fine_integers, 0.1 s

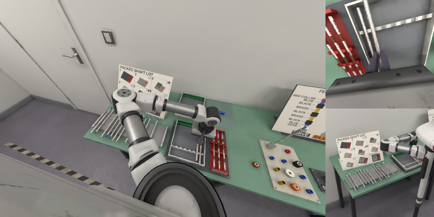R 570 -98 859, 0 0 -100, 0 100 0, 9. Base. Head 16 49. Camera 245 22 1448, 64 18 -75, 28 -96 0
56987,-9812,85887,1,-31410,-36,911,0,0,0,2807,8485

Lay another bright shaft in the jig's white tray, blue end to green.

56987,-9812,85388,31,-31405,-37,6,-20,-1,1,2798,8484
